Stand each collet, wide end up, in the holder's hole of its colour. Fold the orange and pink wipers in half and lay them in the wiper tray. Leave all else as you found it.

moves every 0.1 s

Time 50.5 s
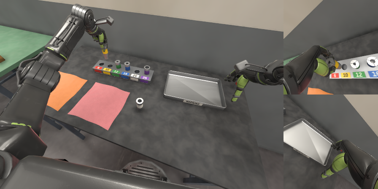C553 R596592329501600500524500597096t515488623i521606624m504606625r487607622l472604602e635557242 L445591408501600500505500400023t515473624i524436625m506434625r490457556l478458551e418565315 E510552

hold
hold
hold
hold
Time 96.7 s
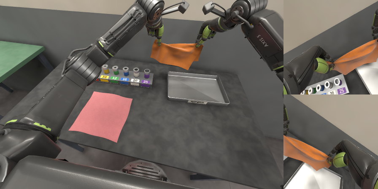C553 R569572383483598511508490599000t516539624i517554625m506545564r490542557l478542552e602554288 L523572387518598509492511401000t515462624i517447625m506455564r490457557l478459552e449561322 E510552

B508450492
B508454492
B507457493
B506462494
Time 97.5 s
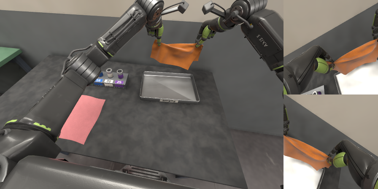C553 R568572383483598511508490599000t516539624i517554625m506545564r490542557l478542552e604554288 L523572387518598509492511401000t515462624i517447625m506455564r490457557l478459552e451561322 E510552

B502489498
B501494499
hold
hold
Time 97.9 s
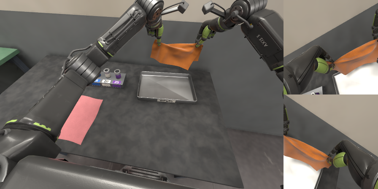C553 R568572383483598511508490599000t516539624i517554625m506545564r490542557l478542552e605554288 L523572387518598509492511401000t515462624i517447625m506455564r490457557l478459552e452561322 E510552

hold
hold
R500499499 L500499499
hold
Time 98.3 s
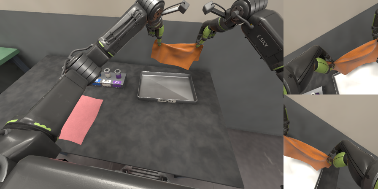C553 R569572383483598511508490599000t516539624i517554625m506545564r490542557l478542552e606554288 L523572387518598509492511401000t515462624i517447625m506455564r490457557l478459552e453561322 E510552

hold
R498499497 L497499497
R495501487 L495501487
R492504475 L492504476
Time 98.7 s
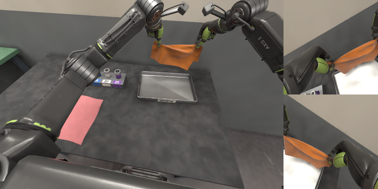C553 R568573380483598512508490599000t516539624i517554625m506545564r490542557l478542552e607555287 L522572383518598509492511401000t515462624i517447625m506455564r490457557l478459552e451562322 E510552

R490506466 L490507467
R489507462 L489507462
R488508461 L488508461
R487508461 L487508461
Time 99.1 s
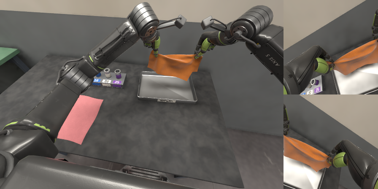C552 R563576364483598512509489599000t516539624i517554625m506545564r490542557l478542552e615558279 L518576367518598510492511401000t515462624i517447625m506455564r490457557l478459552e444570321 E510552

R487508461 L488508461e485511496
R488508461 L488508461
R488508461 L488508461
R488507461 L488508461e486505496
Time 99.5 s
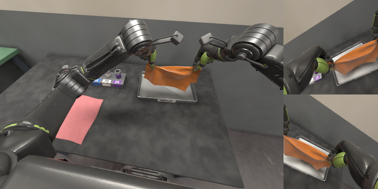C552 R559580347483598512509489599000t516539624i517554625m506545564r490542557l478542552e621560272 L513580350519598510492511401000t515462624i517447625m506455564r490457557l478459552e437576318 E510552

R488508461 L488508461e482495498
R488508462 L488508462e481488500
R490507467 L490507467e484487501
R492505473 L492505474e491490500
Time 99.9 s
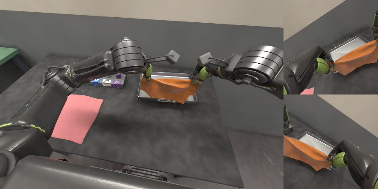C552 R555584332483598512509489599000t516539624i517554625m506545564r490542557l478542552e625562266 L509584335519598509492511401000t515462624i517447625m506455564r490457557l478459552e430572318 E510552

R495502485 L495503485e495494500
hold
hold
L499498499500500500500
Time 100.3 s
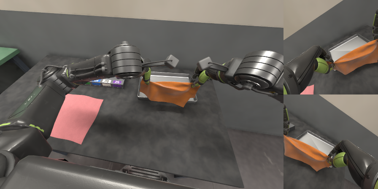C552 R554584329483598512509490599000t516539624i517554625m506545564r490542557l478542552e625562265 L508584333518598509492510401000t515462624i517447625m506455564r490457557l478459552e428571318 E510552

hold
R499498498
L500499499
hold
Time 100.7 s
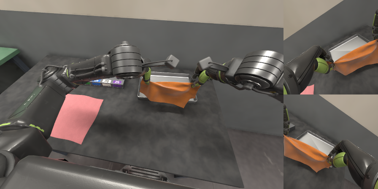C552 R554584329483598512508490599000t516539624i517554625m506545564r490542557l478542552e625562265 L508584333518598509492511401000t515462624i517447625m506455564r490457557l478459552e429571318 E510552

R499498499
hold
hold
hold
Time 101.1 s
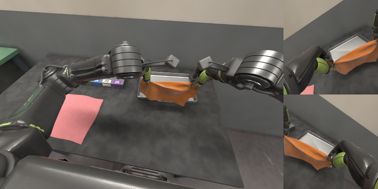C552 R554584329483598511508490599000t516539624i517554625m506545564r490542557l478542552e625562265 L508584333518598509492510401000t515462624i517447625m506455564r490457557l478459552e429571318 E510552

hold
B499500500
B491500500
B477500500
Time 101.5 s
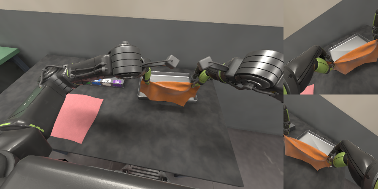C553 R554584328483598511508490599000t516539624i517554625m506545564r490542557l478542552e625562264 L508585332518598508492510401000t515462624i517447625m506455564r490457557l478459552e428571317 E510552

B463500500
B452500500
B445500500
B442500500
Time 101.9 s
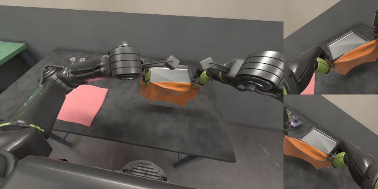C552 R554583328483598512508489599000t516539624i517554625m506545564r490542557l478542552e626561268 L508584332518598509492511401000t515462624i517447625m506455564r490457557l478459552e429571322 E510552

B444500500
B451500500
B462500500
B475500500
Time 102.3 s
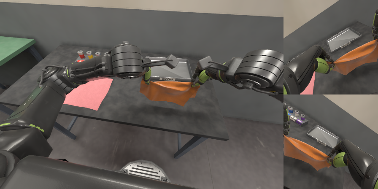C552 R554583330483598512508489599000t516539624i517554625m506545564r490542557l478542552e626562269 L508584334518598509492511401000t515462624i517447625m506455564r490457557l478459552e429571321 E510552

B489500499
hold
hold
hold
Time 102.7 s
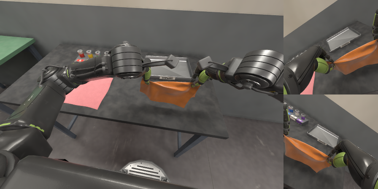C553 R554584329483598511508490599000t516539624i517554625m506545564r490542557l478542552e625562264 L508585333518598509492510401000t515462624i517447625m506455564r490457557l478459552e428571317 E510552

hold
hold
hold
hold
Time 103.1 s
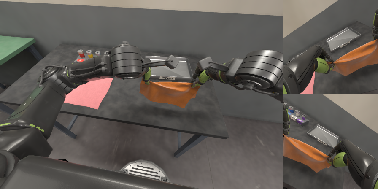C552 R554584329483598512508490599000t516539624i517554625m506545564r490542557l478542552e625562265 L508584333518598509492511401000t515462624i517447625m506455564r490457557l478459552e429571319 E510552

hold
hold
hold
hold
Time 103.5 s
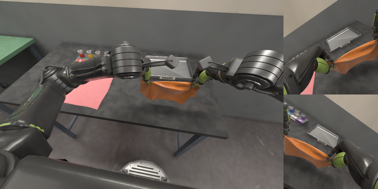C552 R554584329483598511508490599000t516539624i517554625m506545564r490542557l478542552e625562265 L508584333518598509492510401000t515462624i517447625m506455564r490457557l478459552e429571318 E510552

hold
R499511499 L499511499e492496499
R500524500 L499524500e487500497
R500530504 L500530505
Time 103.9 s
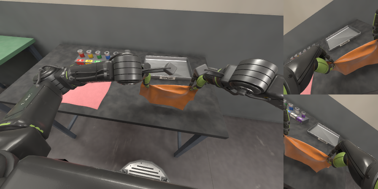C552 R554591330483598511508490599000t516539624i517554625m506545564r490542557l478542552e626564264 L508591333518598509492510401000t515462624i517447625m506455564r490457557l478459552e426570318 E510552

R500530510 L500531510
R501528518 L500528517
R501525523 L501525523
R501523525 L501524525
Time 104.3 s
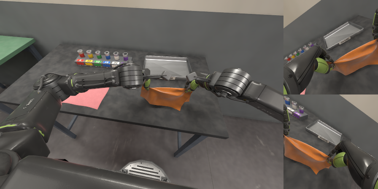C552 R554603338483598511508490599000t516539624i517554625m506545564r490542557l478542552e624570265 L509604342518598508492510401000t515462624i517447625m506455564r490457557l478459552e423576315 E510552

R502523525 L501523525
R502523524 L501523524
R501523524 L502522525
R501522525 L502522525
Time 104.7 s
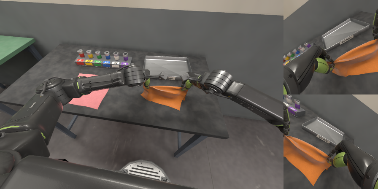C552 R555614350483598511508490599000t516539624i517554625m506545564r490542557l478542552e620575268 L510615353518598508492510401000t515462624i517447625m506455564r490457557l478459552e423580313 E510552

R502522525 L501522525
R502523525 L501523525
R502523524 L502523524
R502520522 L502521522
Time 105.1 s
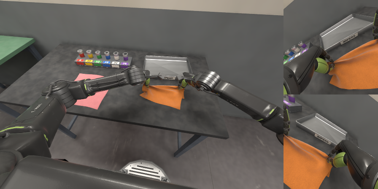C552 R556625361483598511508490599000t516539624i517554625m506545564r490542557l478542552e615579273 L510625365518598508492510401000t515462624i517447625m506455564r490457557l478459552e425584312 E510552

R501516519t500506498 L501517518
R500507511t500502499i500499499m500500502r500499502l501500501 L500509510
R500498502t500497500i500504500m500499503r500499504l501498505
R499492499t500482501i499519501m500500506r500498508l501497505
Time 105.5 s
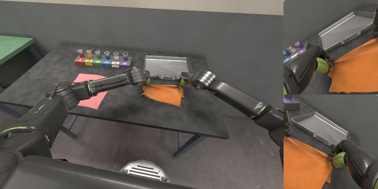C552 R557628365483598511508490599000t515538624i517556625m507544566r490541560l479540555e612581275 L511629368518598509492510401000t515462624i517447625m506455564r490457557l478459552e427586312 E510552

R500490498t500472500i499528500m500499504r500499506l501498505 L499498499
R500491499t500477500i499522500r500499505l500499504
R499492500t499488500m500499505l500500502
Rr500500501l500500501
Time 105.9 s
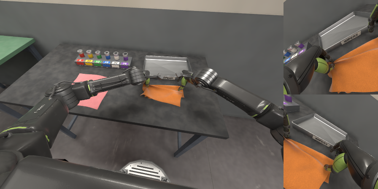C552 R556624365483598512508490599034t515513625i515580625m507543572r490540566l479539559e612579276 L511629369518598509492511401000t515462624i517447625m506455564r490457557l478459552e427586312 E510552

R499497499
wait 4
R500499499
R500499500
hold
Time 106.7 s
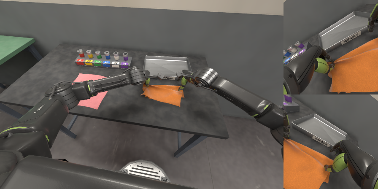C552 R557624365483598511509490599034t515513625i515581625m507543574r490540566l479539559e612579276 L511629369518598509492511401000t515462624i517447625m506455564r490457557l478459552e427586312 E510552

hold
hold
R499505496498500500500t501504499i500497500
R499511494496500500500t501512498i501490499m500500498r500500498l500501499
R500512495497500500500t500505499i500496500m499500500r499500500l500501500
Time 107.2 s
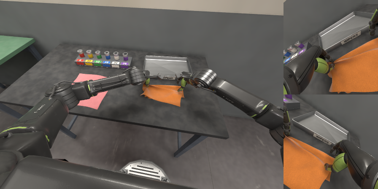C552 R557628364483598508509493599024t515520624i516575625m507543573r490540565l479539559e612580276 L511629369518598509492511401000t515462624i517447625m506455564r490457557l478459552e427586312 E510552

R500509497t500511499i500489499m500500498r500500498l500500499
R499509499t499495501i499504501m500500501r500500501l500500501
R499508499
R499504499t500493501
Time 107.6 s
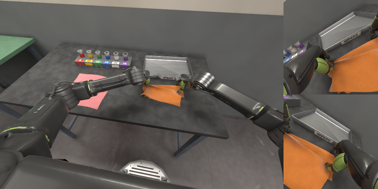C552 R556631364483598508508493599025t515520624i515576625m506543574r490540566l478539559e611581275 L511629369518598509492511401000t515462624i517447625m506455564r490457557l478459552e427586312 E510552

Rt500495500
Rt500494500 L500499499
Rt500493500
hold
R500501498t500493501
R500502498t500493501
R500502499
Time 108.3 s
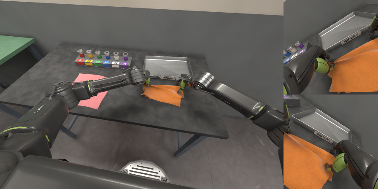C552 R557631364483598508508494599028t515517624i515578625m506543574r490540566l478539559e611581276 L511629369518598509492511401000t515462624i517447625m506455564r490457557l478459552e427586312 E510552

R500503501t500493501
R500503501
R500503501
R500503502
